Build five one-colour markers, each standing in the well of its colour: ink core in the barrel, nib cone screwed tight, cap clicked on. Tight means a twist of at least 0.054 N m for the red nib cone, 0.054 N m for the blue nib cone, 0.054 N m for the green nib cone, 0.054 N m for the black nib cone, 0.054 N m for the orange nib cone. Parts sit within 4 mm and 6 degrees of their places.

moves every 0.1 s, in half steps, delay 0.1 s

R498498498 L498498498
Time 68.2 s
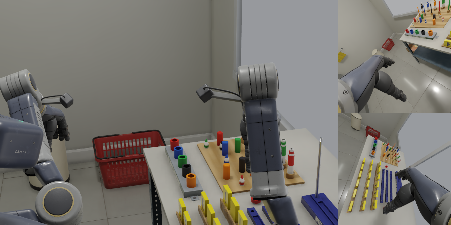C524 R543643507500600500522500597096t515488623i521606624m504606625r487607622l472604602e548657443 L425663563500600500477500403096t515512623i521394624m504394625r487393622l472396602e442658484

Le496510512
Le493530524
R496498498 Le489540532
Le487534532
L496500498
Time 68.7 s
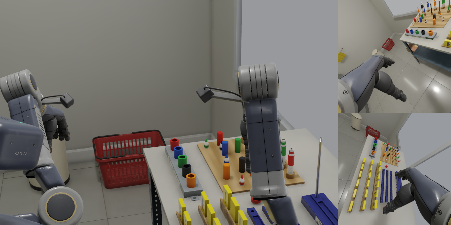C524 R543643507500600500522500597096t515488623i521606624m504606625r487607622l472604602e548657443 L425663563499600500477500403096t515512623i521394624m504394625r487393622l472396602e441663488

hold
hold
hold
hold
hold
B502502498
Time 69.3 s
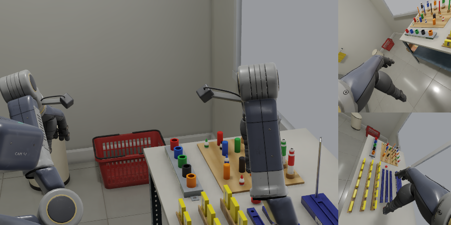C524 R543643507500600500522500597096t515488623i521606624m504606625r487607622l472604602e548657443 L425663563500600500477500403096t515512623i521394624m504394625r487393622l472396602e440665490

B505506496
B509510493
B513513490
B516517487
B519521484
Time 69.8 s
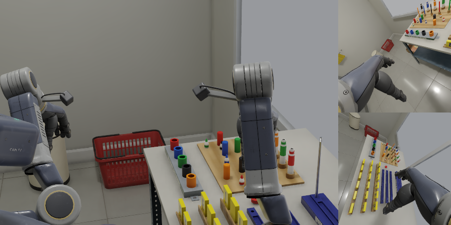C524 R541643510500600500525500597096t515488623i521606624m504606625r487607622l472604602e546657445 L425663568500600500475500403096t515512623i521394624m504394625r487393622l472396602e438665494

B522524481
B525527479
B528530477
B532533474
B535535472
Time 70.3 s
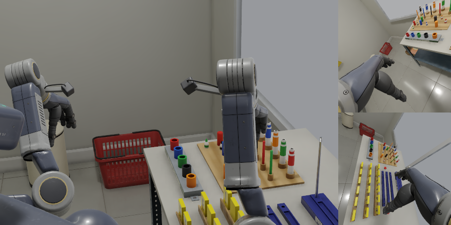C524 R536643516500600500533500595096t515488623i521606624m504606625r487607622l472604602e536657451 L426663584500600500467500406096t515512623i521394624m504394625r487393622l472396602e433665508

B537538470
B539540468
B541543466
B543545465
B545546463
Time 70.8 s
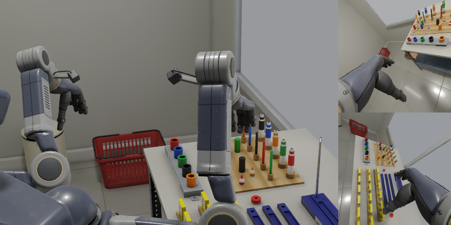C524 R531643528500600500544500590096t515488623i521606624m504606625r487607622l472604602e523657463 L429663609499600500456500410096t515512623i521394624m504394625r487393622l472396602e427665532

B547547462
B548549461
B549550460
B550551459
B550552459
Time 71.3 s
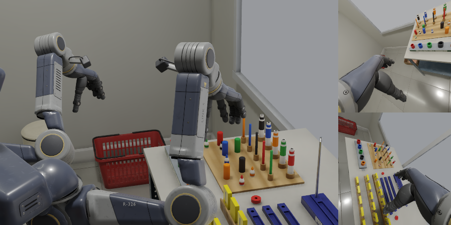C524 R526643543500600500557500582096t515488623i521606624m504606625r487607622l472604602e508657479 L438663639500600500442500418096t515512623i521394624m504394625r487393622l472396602e424665562

B550552459
B550551459
B551551459
B550551460
B549550460
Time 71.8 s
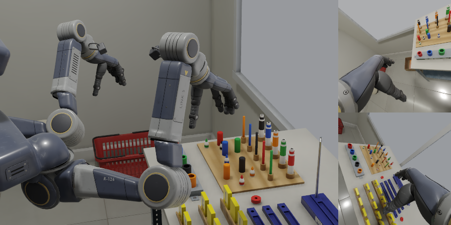C524 R523643559500600500570500572096t515488623i521606624m504606625r487607622l472604602e495657499 L451663668500600500430500428096t515512623i521394624m504394625r487393622l472396602e425665595

B548549461
B547548462
B545547463
B543545465
B541543466
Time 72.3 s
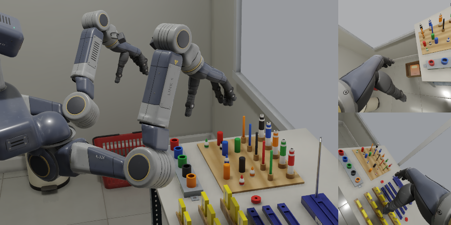C524 R522643575500600500580500560096t515488623i521606624m504606625r487607622l472604602e486657520 L468663693500600500420500440096t515512623i521394624m504394625r487393622l472396602e431665625

B540541468
B537538470
B534536472
B532533474
B529530476
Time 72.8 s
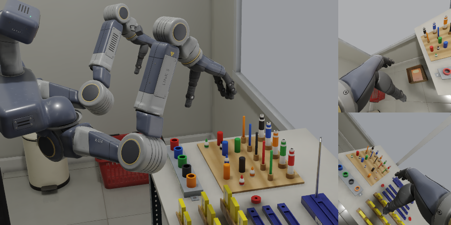C524 R524643588500600500586500551096t515488623i521606624m504606625r487607622l472604602e481657538 L484663711499600500414500450096t515512623i521394624m504394625r487393622l472396602e440665648

B526527478
B522524481
B519521484
B516517487
B513514489
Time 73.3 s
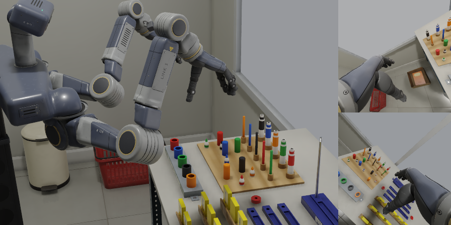C524 R526643595500600500590500544096t515488623i521606624m504606625r487607622l472604602e479657549 L495663721500600500410500456096t515512623i521394624m504394625r487393622l472396602e447665663

B509510492
B506506495
hold
hold
hold
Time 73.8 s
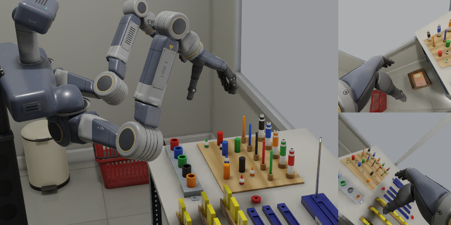C524 R526643597500600500591500542096t515488623i521606624m504606625r487607622l472604602e479657553 L499663724500600500409500458096t515512623i521394624m504394625r487393622l472396602e449665668

hold
hold
hold
R496492500e500494500 L498492500e500494500
R496480500e500482500 L496478500e500482500
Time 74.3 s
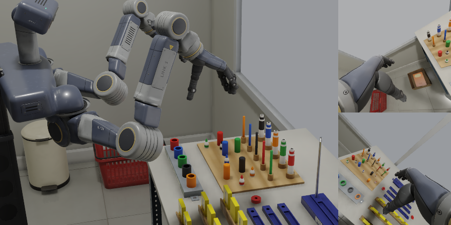C524 R526643597500600500591500542096t515488623i521606624m504606625r487607622l472604602e479657553 L498663724500600500409500458096t515512623i521394624m504394625r487393622l472396602e449665668

R496464500e502468502 L496466500e500468500
R496454500e502458502 L496456500e500458502
R496446502e502450504 L496446502e502452504
R496450502e502454502 L496452502e502454504
R498456502e500458500 L498458502e500458500
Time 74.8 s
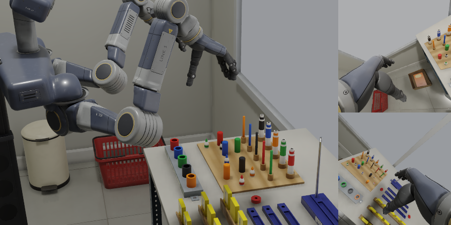C524 R526631597500600500591500542096t515488623i521606624m504606625r487607622l472604602e479647553 L498651724500600500409500458096t515512623i521394624m504394625r487393622l472396602e450655668

R498460500e500462500 L498460500e500460500
R496460500e502464502 L496460500e500462500
R496460500e502464500 L496462500e500464500
R496458502e500460500 L496458502e500460500
R496458502e500460500 L496458502e500460502
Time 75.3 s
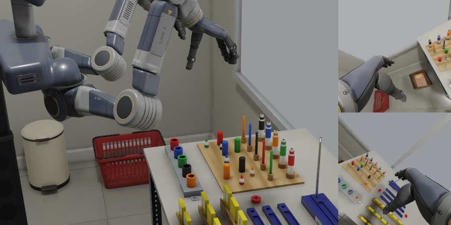C524 R526620597500600500591500542096t515488623i521606624m504606625r487607622l472604602e479635554 L498640724500600500409500458096t515512623i521394624m504394625r487393622l472396602e450644668

R496460502e502462500 L496460502e500462502
R496466502e500468498 L498468500e500466498
R496480500e500480498 L498480500e500478496
hold
R498498500
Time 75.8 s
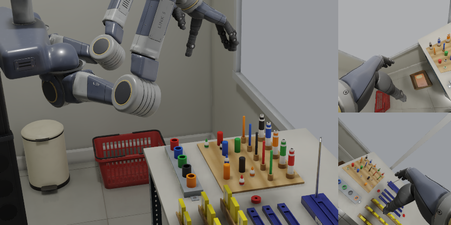C524 R526612597500600500591500542096t515488623i521606624m504606625r487607622l472604602e479626553 L498632724500600500409500458096t515512623i521394624m504394625r487393622l472396602e449634668

hold
L496498502
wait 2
Li501500500r500505501
Lm501500500r500528499l501515506
Li502500500m502500500r501560477l505546502
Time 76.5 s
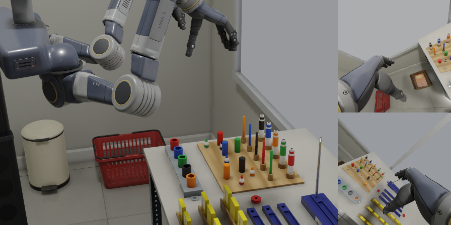C524 R526612597500600500591500542096t515488623i521606624m504606625r487607622l472604602e479626553 L498632724500600500409500458096t515512623i521394624m504394625r488394622l472396602e449634668

R496498502 Lr502558452l507562477
Lr505531448l505545454
Lr502506469l504516459
Lr500500490l501501481
Lr500500498l501500494
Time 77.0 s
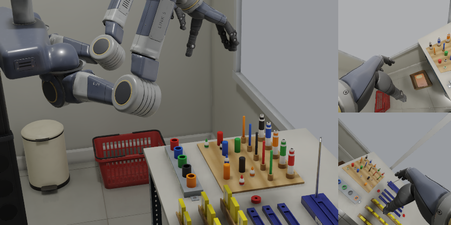C524 R526612597500600500591500542096t515488623i521606624m504606625r487607622l472604602e479626553 L498632724500600500409500458096t515512623i523394624m506394625r490460569l478462566e449634668

Lr500500499l501500498
Ri498500500m500487500r500495501
Ri496500500m500461491r500472499l501485506 Ll500499499
Ri495500500m501444468r501440477l505454502
Rm502455454r502443452l507438477 Ll500500499
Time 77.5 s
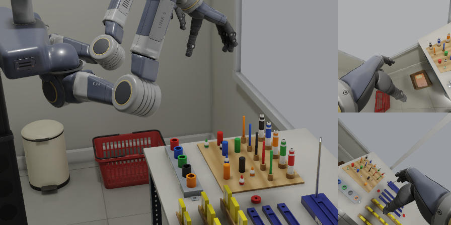C524 R526612597500600500591500542088t515488623i518605624m504577621r487586622l473594607e479626553 L498632724500600500409500458096t515512623i523394624m506394625r490460566l479461560e449634668

Ri498500500m502479461r505469448l506455454
Rm501495480r502494470l504484459
Rr500499493l500499480
Rr500500498l501500497
R504506504t500506502i500494502r500500497l501500497e498504496 L496500500504502498500t500494501i500510501m500507500
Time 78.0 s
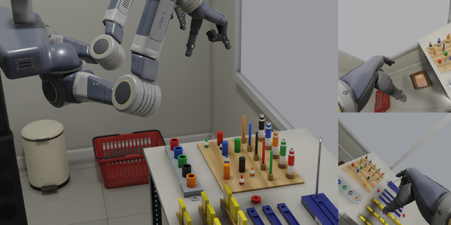C524 R526612597500600500591500542072t515488623i515605624m506544575r490540569l478539562e479626553 L498632724500600500409500458096t515512623i523394624m506394625r490460566l479461560e449634668

R520528511t500512501i500489501e490504488 L498504500512508496500t500488501i500515501m500512500
R537550519500502500500t500511501i500488501r500500499e483510482 L502508500518514491500t500488501i501513500m500512500
R551568525t500511500i500489500e483510482 L502510500522516491500t500487500i501511500m500512500
R559578528t500510500i500488500e496522492 L502508498522516491500t500488500i500512500m500512500
R561582528500502498500t500511500i500488500e514538508 L502510498522516489500t500487500i500512500m500512500
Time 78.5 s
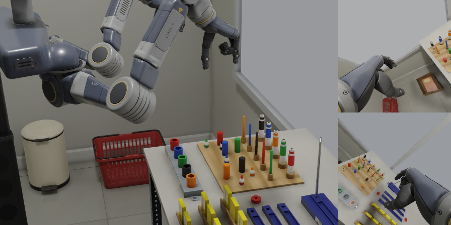C524 R536625601499600500591501541049t515502625i515590626m506544574r490540566l479539559e476627550 L500634724506599515406511469069t515496624i524413625m506410625r490460566l479461559e448640665

R561582530t500511500i500489500e523544517 L500512500522516489500t500488500i500512500m500512500
R561580530500502498500t500510500i500489500 L500512500522516491500t500489500i500505500m500512500
R561580528t500510500i500495500 L500510500522516491500t500491500i500505500m500505500
R561580528500502498500t500500499 L500510500522516491500t500498500i500503500m500505500
R561582528t500512498i501485497m500500498r500500498l500500499 L500512500522516489500t500497500i500503500
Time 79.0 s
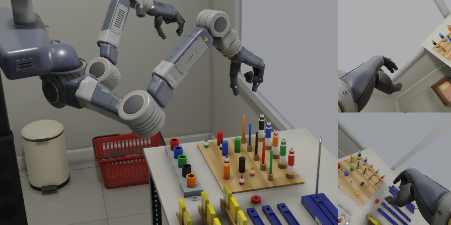C524 R554648609499600500592501540026t515518625i516574626m506543574r490540566l479539559e481638554 L501637724519592533404524488038t515479624i524427625m506426625r490460566l479461559e445651662

R561582528500502498500t500503500i500498500m500500499r499500500l500501500 L502512500522518489500t500494499i500503499m500505499r500500499
R561582530t501514498i501487497m500500499r500500499l500500499 L502512500522518491500t500499500i500501500m500501500
R561580530500502498500t500498501i499506501m500500501r500500501l500500501 L500512500520516491500t499500500
R561580528 L500512500520516491500t500502500
R559582528500502498500 L500512500522516489500
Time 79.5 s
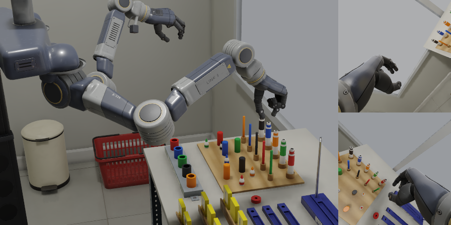C524 R572671616500600500592500538015t516526624i516567625m506543573r490540566l479539559e488649564 L503640724534582547406533510032t515477624i524429625m506429625r490460566l479461559e441662661

R559582528 L500512500522516489500r500500501e478540505
R559582526500502498500 L500512502522516491500e480538507
R553578524 L500512502522516491500e482540511
R541566519500502498500 L500512502522516491500
R526542513500502498500 L502512502522516489500
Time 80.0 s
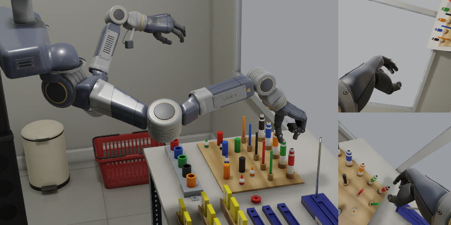C524 R589694623499600500593501537021t515522625i515572625m506543574r490540566l478539560e494655579 L505643724549567556413537532033t515478624i524429625m506429625r490460566l479461559e436674663

R510520506 L500512502522516489500
R500504502 L498512502522516491500
L500512500522516491500
L502512502520516491500
L502512504518516491500
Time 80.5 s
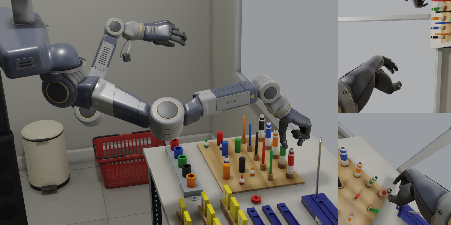C524 R592699624500600500593500536021t515522625i515572625m506543574r490540566l478539560e496656584 L506646724563549560423535553033t515478624i524429625m506429625r490460566l479461559e430686669

L500510504516512494500
L498506502508506496500
hold
hold
hold
hold
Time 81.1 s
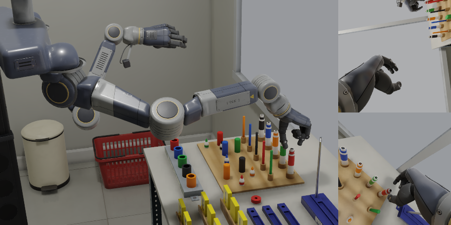C524 R592699624500600500593500536021t515522625i515572625m506543574r490540566l478539560e496656584 L507648725569541559428533561033t515478624i524429625m506429625r490460566l479461559e426692674

L496498502
R494496502
hold
L496498500
hold
L496498500
R496500502t500507500i500495500
R496512500
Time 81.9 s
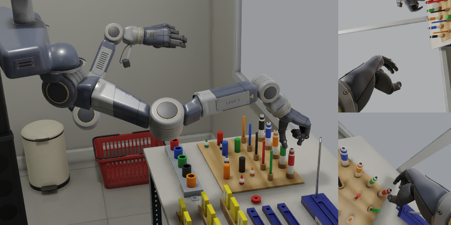C524 R591699624500600500593500536021t515522625i515572625m506543574r490540566l478539560e496656584 L507648725569541559428533561033t515478624i524429625m506429625r490460566l479461559e426692674

R496524498t500506500i500495500
R498530498t500505500i500495500
R498528500t500504500i500495500
R496522502t500504500i500495500
R496514500t499505500i500494500
